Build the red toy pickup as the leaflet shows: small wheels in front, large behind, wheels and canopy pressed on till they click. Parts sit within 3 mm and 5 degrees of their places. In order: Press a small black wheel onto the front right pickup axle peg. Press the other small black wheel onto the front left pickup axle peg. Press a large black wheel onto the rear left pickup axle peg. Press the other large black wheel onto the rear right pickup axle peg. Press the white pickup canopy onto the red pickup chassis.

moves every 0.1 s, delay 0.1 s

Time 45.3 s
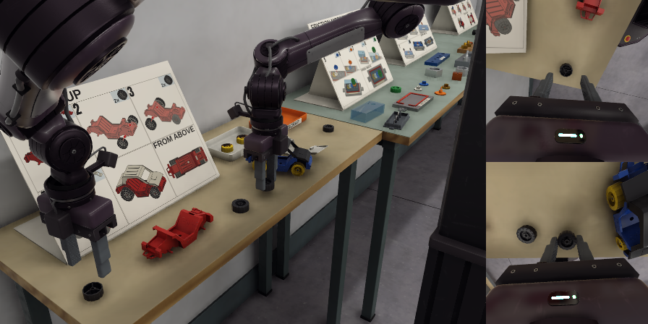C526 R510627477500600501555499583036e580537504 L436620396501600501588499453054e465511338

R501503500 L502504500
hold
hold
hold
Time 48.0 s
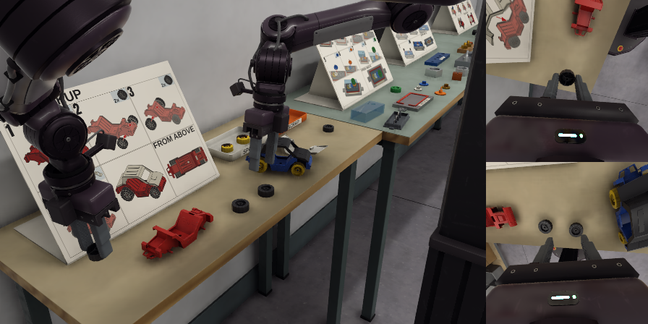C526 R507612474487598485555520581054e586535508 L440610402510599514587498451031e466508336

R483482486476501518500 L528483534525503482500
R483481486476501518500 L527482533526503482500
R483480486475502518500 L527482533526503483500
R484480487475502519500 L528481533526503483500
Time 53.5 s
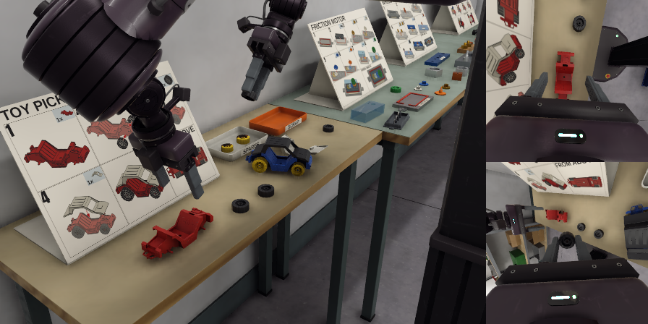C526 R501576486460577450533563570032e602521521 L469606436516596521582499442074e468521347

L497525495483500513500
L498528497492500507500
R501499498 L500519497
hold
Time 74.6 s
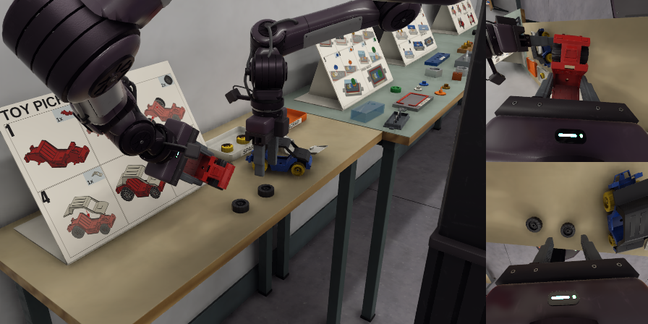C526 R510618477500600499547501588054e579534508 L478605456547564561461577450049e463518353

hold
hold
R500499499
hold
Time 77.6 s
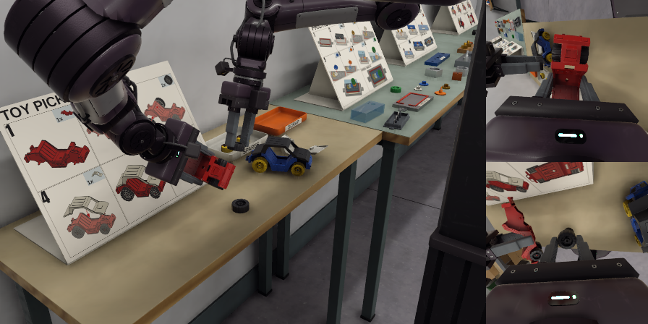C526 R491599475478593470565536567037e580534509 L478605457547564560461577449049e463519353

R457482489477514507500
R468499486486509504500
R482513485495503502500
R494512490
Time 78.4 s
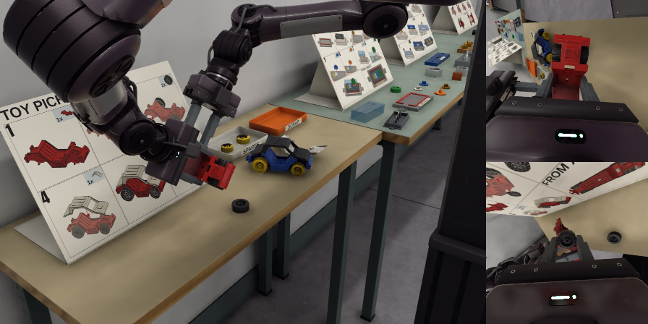C526 R471596468461577449570560537037e573537503 L478605457547564560461577450049e463519353

hold
hold
R502499501
hold
hold
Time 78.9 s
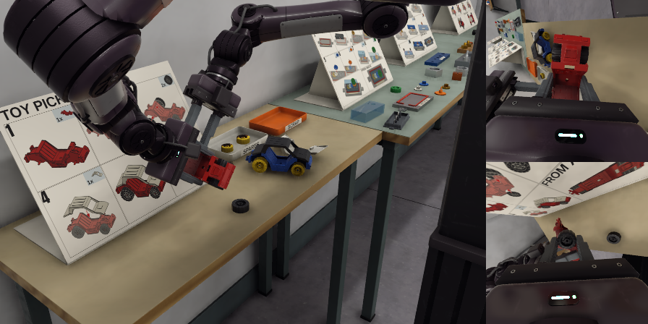C526 R472596468461577449571560537037e573537503 L478605457547564560461577450049e463519353

hold
R502500498500503500500
R502501497499504499500
R501502497499503499500
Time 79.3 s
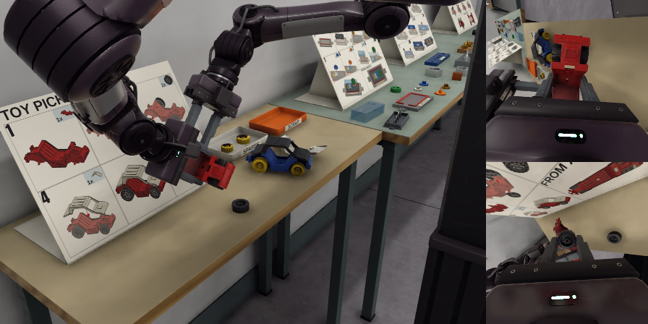C526 R472596468460577450572560535037e573537502 L478605457547564560461577449049e463519353

R499503497500501500500
R499505496
R499505496
R500503498
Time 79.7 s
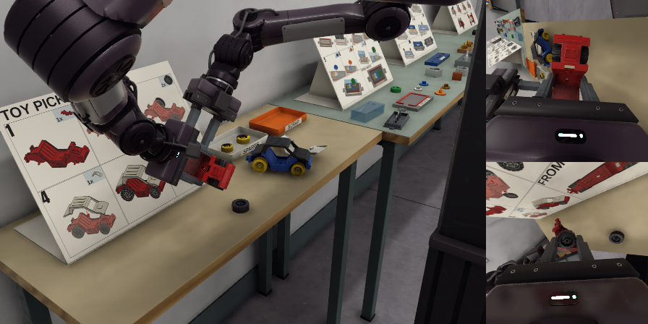C526 R471598466460577450572560534037e573538501 L478605457547564560461577449049e463519353

hold
hold
R499503497 L502497501501500501500
R498507495 L503495503
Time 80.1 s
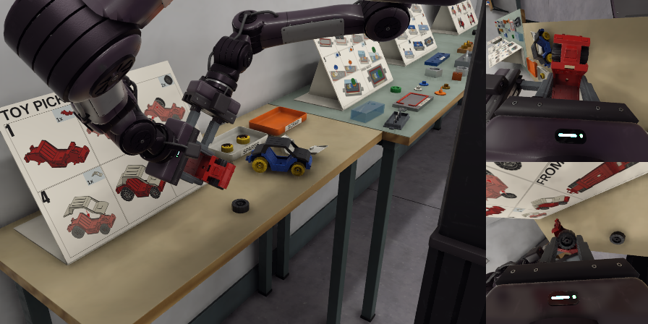C526 R471599466460577450572560534037e573538501 L478605457547564560461577450049e463519353

R498507495 L504494504502501500500
R498507496 L505491507504503500500
R499506496
L506491507
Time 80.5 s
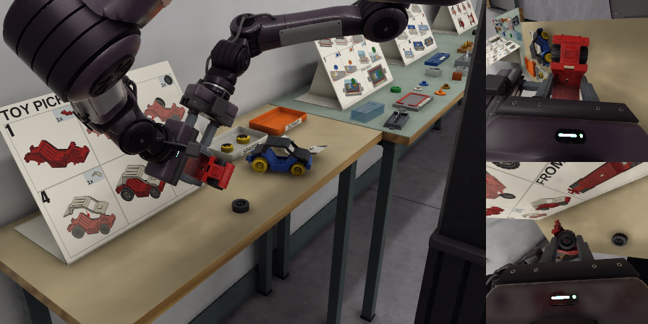C526 R469600465460577450572560534037e572538500 L478605456547565560461576448049e463519353

R503502498 L505494505504502501500
R504498500 L503496502503501501500
R505496502 L502498501
R505494503 L500500500501500500500
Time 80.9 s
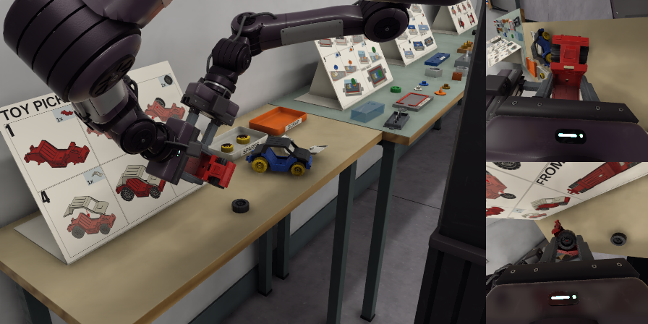C526 R470599465460577450573560534037e573538500 L479604457547564561460577450049e463519353

R504495503 L499501499
hold
hold
R502499500
R501500499499500500510
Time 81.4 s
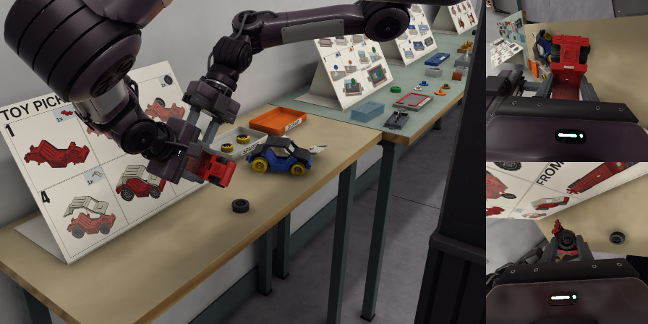C526 R471599466460577451573560534037e573538500 L479604457548563561460577451049e463519353

R501500499
hold
hold
R503497502
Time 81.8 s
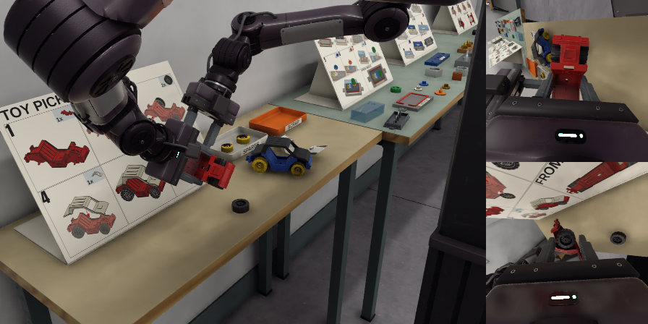C526 R470599465460577450573560534047e573538500 L478605457547564561461577450049e463519353

R509485509
R516473517501499500500
R525471521507496499500
R532479517513492497507 L501499499
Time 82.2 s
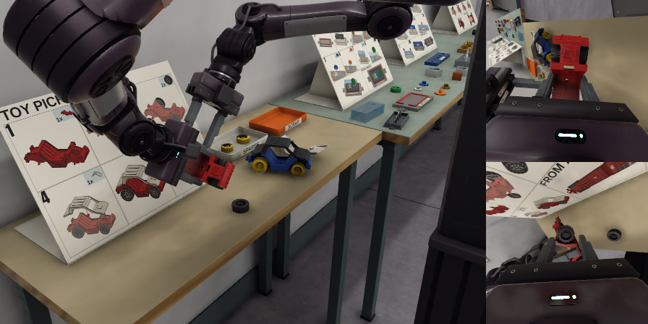C526 R474593469460577450573559534047e576537503 L478605457547564561461577450049e463519353

R530503502519488495500 L494499490
R525528487523484492500 L485499479
R521539480524481490500 L476499468
R520541479524481489500 L473500463
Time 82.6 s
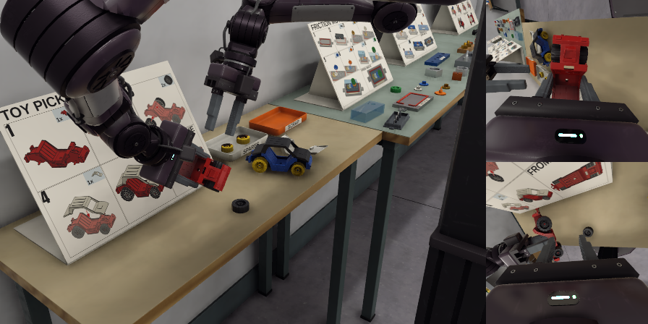C526 R486594471474591467568542560047e577535507 L475605453547564561461577449049e462517350

R521543480523481488500 L478500469
R521544483520482488500 L486499480
R515540490513488492500 L493499491
R507532497505495497500 L500499498
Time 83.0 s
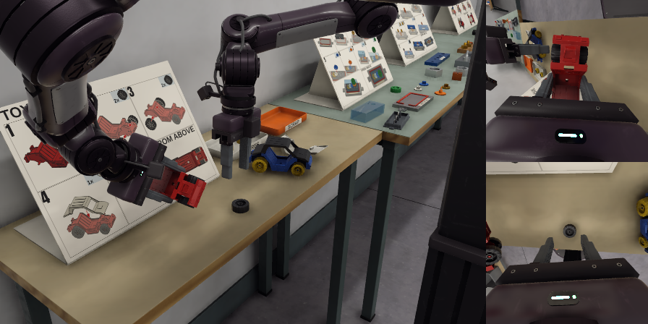C526 R494614462497600495551506586054e564536499 L465605439547564561461577450049e461512345

R504518500
R502505500500500500500
L501499500
hold
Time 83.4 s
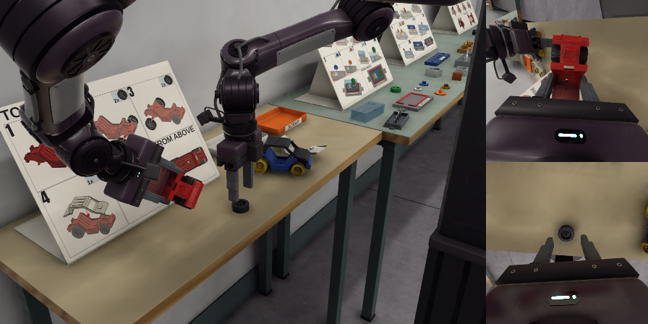C526 R496623462500600500547500588054e562537497 L464605439547564561461577450049e461511345

hold
hold
R502507500 L502499501493492492500
R502515500 L502499501486482483500
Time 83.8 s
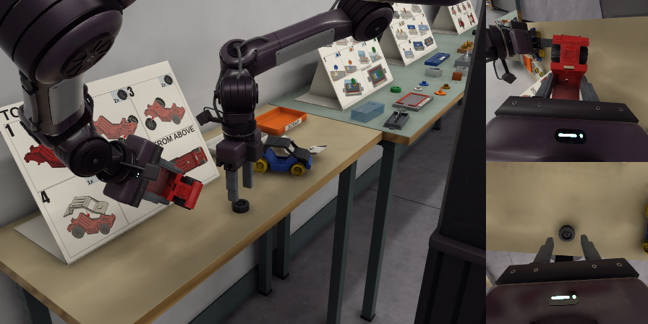C526 R496623461500600500547500588054e562537496 L464605439547564561463577448049e461512345

R501517499e495498499 L502499500481475477500
R501514499500500501467 L502499499478470472500
R501507500 L501499500477468470500
R502502500 L501499500476467470500
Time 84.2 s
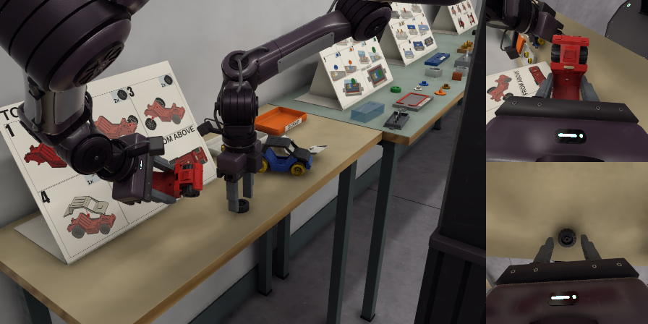C526 R496629461500600500547500588054e561536496 L464605439547564560508565424049e463514345

L502499500476467469500
L502499500476467469500
L501499500476467469500
L501499500476467469500
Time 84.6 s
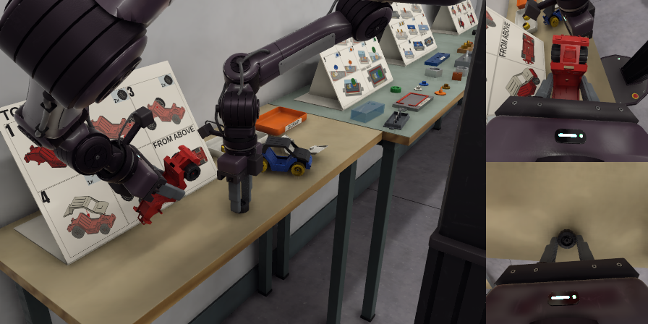C526 R496630461500600500547500588036e561536496 L464605439547564560568517428049e466517344

L502500500476467469500
L501499500476467469500
L502499500476468469500
L502499500476468469500
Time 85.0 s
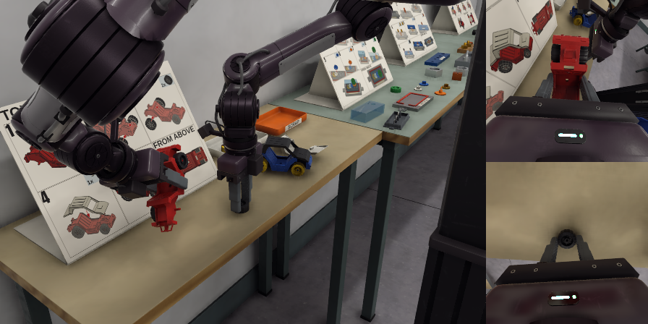C526 R496630461500600500547500588036e561536496 L464605439547564560588460474049e470521345

L501499501476468470500
L501499500478469472500
L502499500482475478500
L502499500487482484500
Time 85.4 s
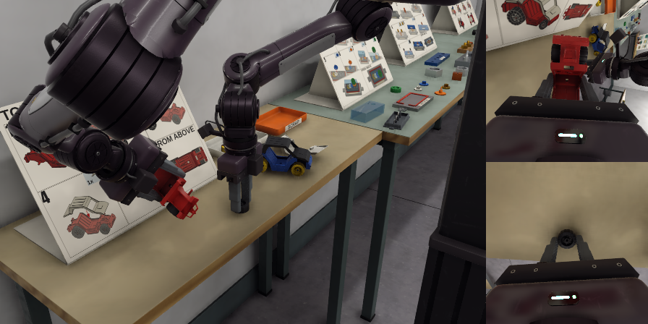C526 R496630461500600500547500588036e561536496 L464605439547564560559426533049e473525346

L501499501493491491500
L501500500498497497500
hold
hold
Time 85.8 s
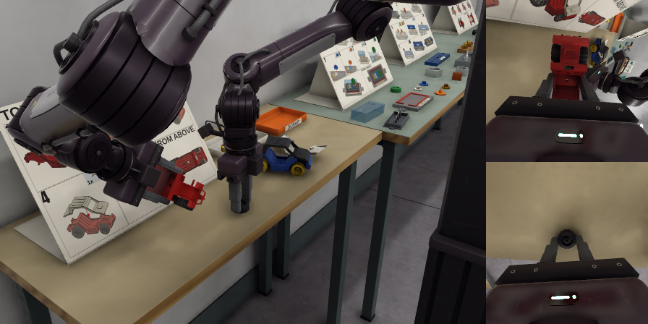C526 R496630461500600500547500588036e561536496 L464605439547564560540424551049e474526346

R501484500
R501468499499500501500
R497455495496499503500
R493449488491497507500
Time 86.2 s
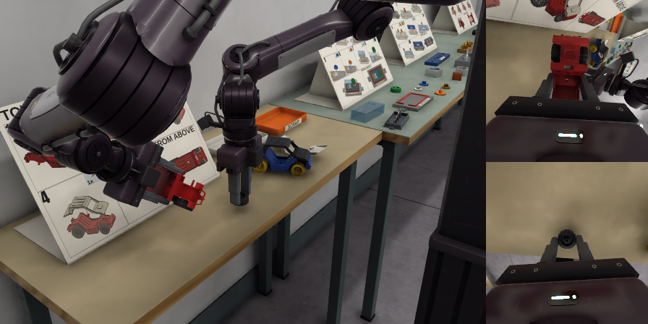C526 R496623461499600499547501588036e563536497 L464605439547564560540423551049e474526346

R487452481486495512500
R483459475481494516500e519497515
R481463472479494518500
R481466471480494519500
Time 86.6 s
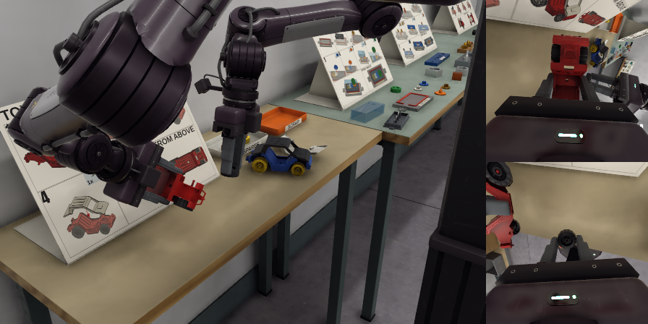C526 R489601452480595476537530588036e572536503 L464605439547564560540423551049e474526346

R479474468481494519500
R477484467483495518500
R481499475490498511500
R487510483496499505500 L501499500
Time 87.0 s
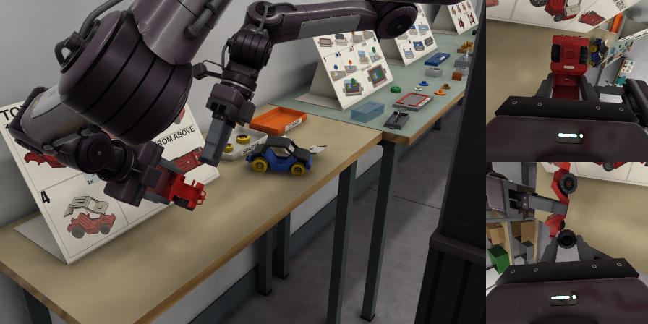C526 R481593440462580453520557580036e577537502 L464605439547564560540424551049e474526346

R494510491
hold
hold
hold
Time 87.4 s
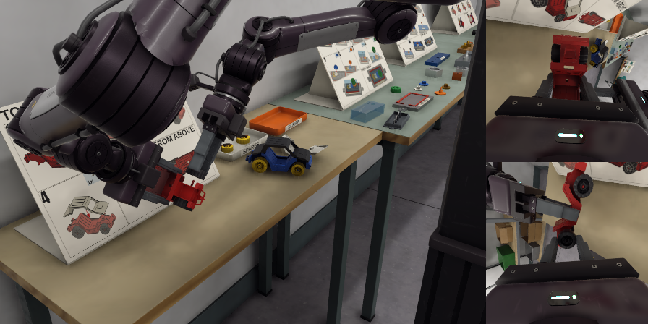C526 R477596435460576450517560578036e575539499 L464605439547564560540423550049e474526346

R502501499499501499500
R501502498499501498500
R499503498
R498504498500500499500
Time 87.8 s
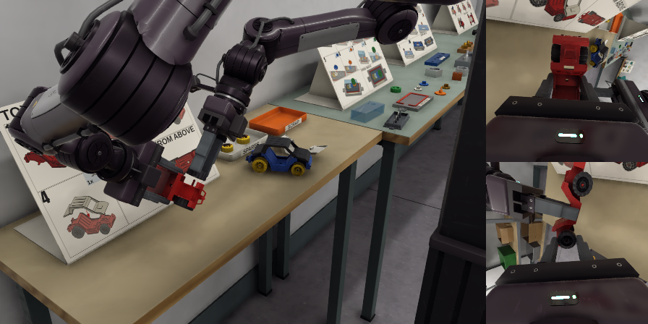C526 R477596435460576449519561577036e575539499 L464605439547564560540423551049e474526346

R499504497
R499504497
R500503497
hold
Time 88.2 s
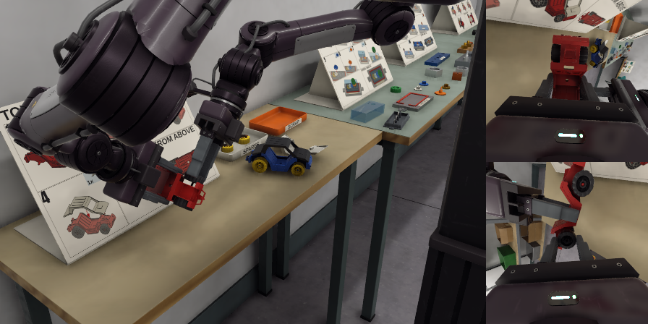C526 R476598434461577449520561577036e573539497 L464605439547564560540424551049e474526346

hold
hold
R499503498 L503497501500499499500
R498507496 L504495503500499498500
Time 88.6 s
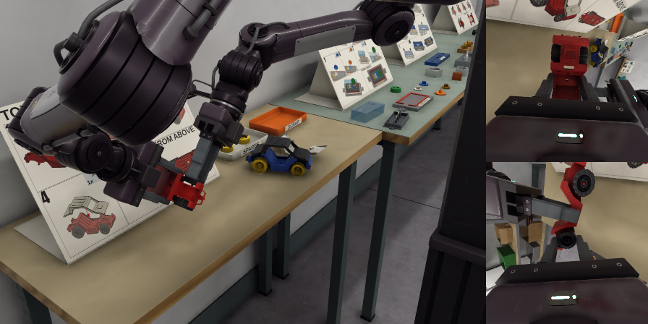C526 R476599433461577449519561577036e573539497 L464605439547564560540423551049e474526346

R498507495 L505493505
R498508496 L507491507501499496500
R498507496 L508491507
R499506497 L508492506501498496500
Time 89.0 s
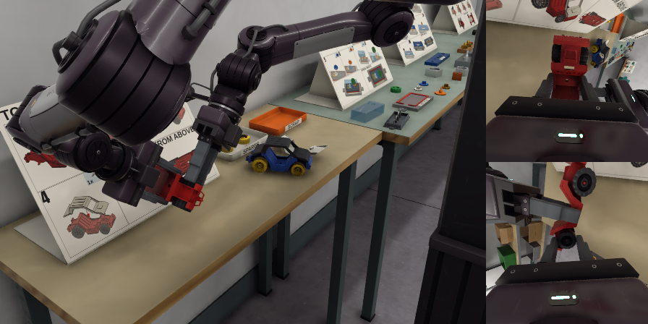C526 R475600432461576449519561577037e572540496 L464605439546565560541424551049e474526346

R501503500 L506495504501499497500
R502499502 L504498502500500498500
R503496504 L503499501
R504494505 L501500499
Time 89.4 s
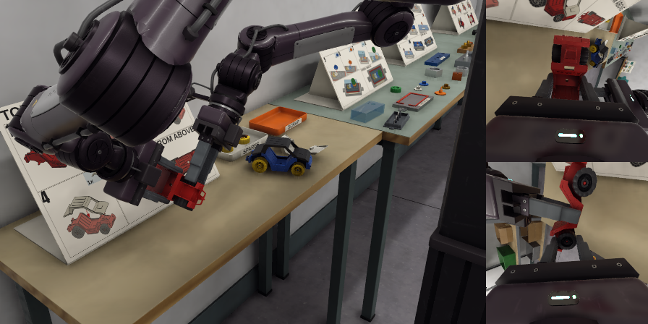C526 R475600432461577449519561577036e573540496 L464604439547565560540424551049e474526346

R503494504 L500501498500500501500
hold
hold
R501498501
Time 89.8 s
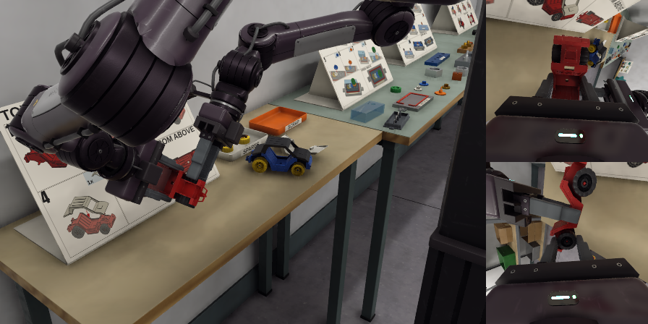C526 R476599433461577449520561577036e573540497 L465604440548564561538423551049e475527346

R500500500499500501510
R500500500
hold
hold
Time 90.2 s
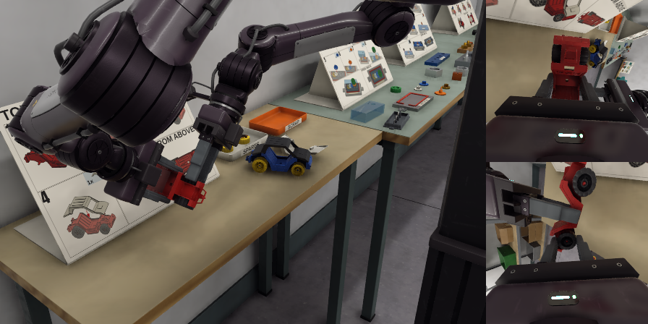C526 R475600433461577449519561577036e573540496 L464604439547564560539423551049e475526346

R503497502
R509487509
R516477520e512493519
R526478534501501499500
